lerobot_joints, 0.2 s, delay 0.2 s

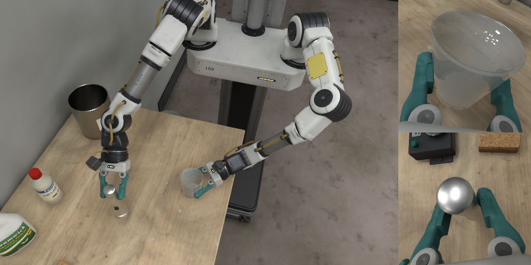R joints -9 56 -29 82 -83 -29 -92, 674 -246 194, 69 11 -71, 16 -99 0, 29. L joints 24 97 42 92 118 39 -27, 508 -73 37, 60 -76 -25, -79 -62 0, 68. Torso joints 812. Camera 974 65 919, -60 -16 -78, -27 96 1
{"right_j1.pos": -9.4, "right_j2.pos": 55.9, "right_j3.pos": -29.1, "right_j4.pos": 81.6, "right_j5.pos": -83.3, "right_j6.pos": -28.5, "right_j7.pos": -91.6, "right_grip.pos": 41, "left_j1.pos": 24.5, "left_j2.pos": 97.0, "left_j3.pos": 41.7, "left_j4.pos": 92.3, "left_j5.pos": 117.6, "left_j6.pos": 38.7, "left_j7.pos": -27.2, "left_grip.pos": 94, "t1.pos": 812.2}

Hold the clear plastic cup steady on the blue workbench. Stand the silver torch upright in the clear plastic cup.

{"right_j1.pos": -16.0, "right_j2.pos": 38.5, "right_j3.pos": -26.7, "right_j4.pos": 102.3, "right_j5.pos": -84.4, "right_j6.pos": -31.3, "right_j7.pos": -105.0, "right_grip.pos": 27, "left_j1.pos": 24.4, "left_j2.pos": 97.1, "left_j3.pos": 41.6, "left_j4.pos": 92.3, "left_j5.pos": 117.6, "left_j6.pos": 38.5, "left_j7.pos": -27.1, "left_grip.pos": 86, "t1.pos": 812.1}
